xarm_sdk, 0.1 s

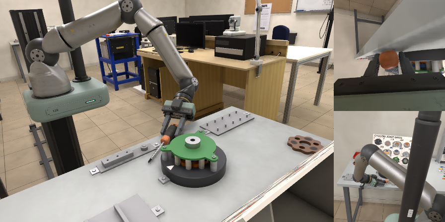R 510 260 17, 44 -76 -48, 86 50 -1, 41. Base. Camera 1055 -118 389, -76 51 -40, 58 81 -6
arm.set_servo_cartesian([510.3, 259.7, 16.9, -179.3, 61.2, 120.8])
arm.set_gripper_position(320)
base.move(0.0, 0.0, 0.0)

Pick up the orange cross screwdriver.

arm.set_servo_cartesian([510.4, 260.2, 19.4, -180.1, 65.9, 119.9])
base.move(-0.1, 0.1, 0.0)
